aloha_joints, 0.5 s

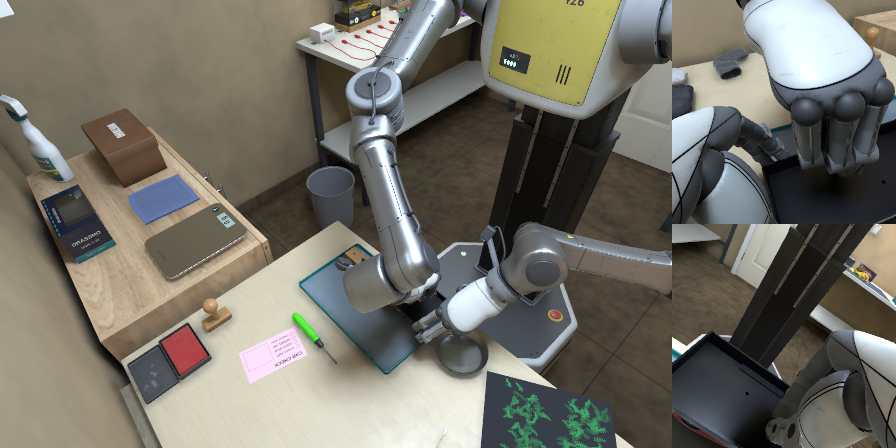R joints 75 1 -82 47 115 -99 -120, 534 72 74, -11 -6 -99, -99 0 11, 0, tips 18 45 133, 18 59 134, 7 49 68, -11 47 60. L joints 11 40 -45 120 16 -57 71, 521 128 59, -4 -46 -89, -100 -1 4, 82, tips 11 -2 134, 26 -100 136, 7 -101 135, -11 -47 60. Torso joints 768. Base. Camera 919 392 777, -40 -59 -70, -77 63 -8
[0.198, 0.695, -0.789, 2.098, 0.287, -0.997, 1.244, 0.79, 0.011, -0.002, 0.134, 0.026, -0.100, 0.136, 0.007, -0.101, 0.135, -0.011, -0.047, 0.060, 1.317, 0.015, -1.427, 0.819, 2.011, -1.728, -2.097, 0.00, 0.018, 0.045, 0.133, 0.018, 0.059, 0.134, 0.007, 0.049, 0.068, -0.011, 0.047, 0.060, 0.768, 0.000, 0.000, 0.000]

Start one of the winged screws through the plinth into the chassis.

[0.198, 0.696, -0.789, 2.099, 0.287, -0.996, 1.243, 0.65, 0.011, -0.034, 0.132, 0.025, -0.085, 0.136, 0.007, -0.085, 0.134, -0.011, -0.046, 0.060, 1.320, 0.025, -1.423, 0.837, 2.014, -1.727, -2.086, 0.00, 0.017, 0.054, 0.130, 0.019, 0.050, 0.131, 0.007, 0.049, 0.067, -0.011, 0.047, 0.060, 0.768, 0.000, 0.000, 0.000]
